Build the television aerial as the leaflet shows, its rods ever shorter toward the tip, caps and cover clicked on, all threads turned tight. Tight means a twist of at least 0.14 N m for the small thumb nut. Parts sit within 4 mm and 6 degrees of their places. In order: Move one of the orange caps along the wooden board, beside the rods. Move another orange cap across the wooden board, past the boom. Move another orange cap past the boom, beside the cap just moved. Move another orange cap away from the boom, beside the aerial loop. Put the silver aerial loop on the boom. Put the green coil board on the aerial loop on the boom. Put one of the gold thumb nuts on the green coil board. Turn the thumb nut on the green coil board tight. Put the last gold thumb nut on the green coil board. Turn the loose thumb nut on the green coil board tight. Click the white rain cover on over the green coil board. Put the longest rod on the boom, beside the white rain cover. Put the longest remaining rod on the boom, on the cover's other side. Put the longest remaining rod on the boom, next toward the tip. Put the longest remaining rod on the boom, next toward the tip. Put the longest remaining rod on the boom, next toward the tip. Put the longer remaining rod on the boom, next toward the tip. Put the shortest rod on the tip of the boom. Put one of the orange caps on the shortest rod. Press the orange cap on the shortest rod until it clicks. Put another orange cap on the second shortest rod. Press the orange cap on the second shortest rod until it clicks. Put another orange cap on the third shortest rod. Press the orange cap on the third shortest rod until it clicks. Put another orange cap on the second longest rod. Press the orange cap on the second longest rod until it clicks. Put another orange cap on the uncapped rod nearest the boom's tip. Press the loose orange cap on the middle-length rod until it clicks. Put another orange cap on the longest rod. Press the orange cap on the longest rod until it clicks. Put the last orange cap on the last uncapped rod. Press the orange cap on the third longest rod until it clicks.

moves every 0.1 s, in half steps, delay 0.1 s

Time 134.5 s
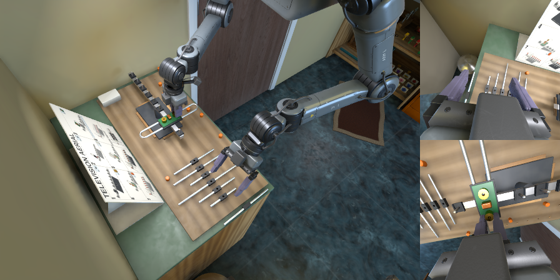C557 R473709414500600500459500591017e511653495 L517692334453577456431500573094e625640394

R500500491500602500500
R499500494500578500510
R498500496500536500508
hold
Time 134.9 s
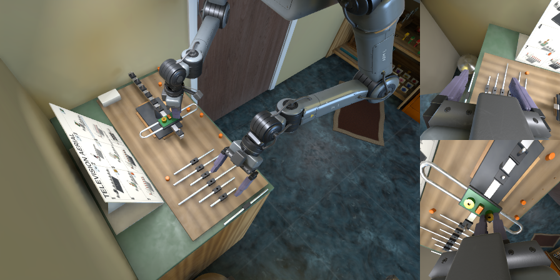C557 R474709412500600500513500599017e509653493 L517692334453576456431500573094e625640394

hold
hold
hold
R501498502500476500500
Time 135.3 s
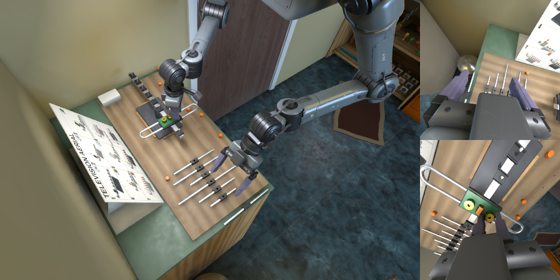C557 R473709412500600500513500599025e509653493 L517692334453576456431500573094e625640394

R501498506500434500500
R500500509500406500500
R498502510500400500500
R494500507500398500500
